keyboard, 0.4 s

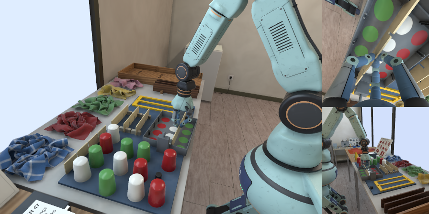R 121 462 709, 0 100 0, -95 0 32, 0, tips 0 -8 146, 5 4 146, -5 4 145. Base. Camera 1331, 4 47 88, 100 -8 0

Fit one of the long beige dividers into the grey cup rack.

> f8 z38 thumb 0 -1 1 index 0 2 1 middle 0 2 1
